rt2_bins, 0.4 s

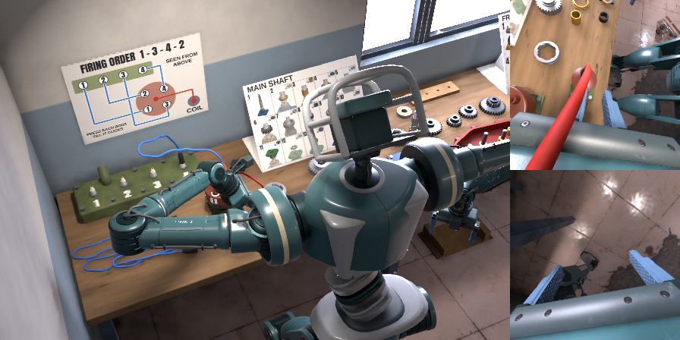R 137 -431 695, 0 0 -100, -70 -71 0, 110. L 312 156 923, -2 -57 -82, -100 0 2, 26. Base. Camera -785 543 2211, 67 -24 -70, -37 -93 -3

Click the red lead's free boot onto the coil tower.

0 128 128 128 128 128 128 0 92 130 131 128 128 78 195 128 128 128
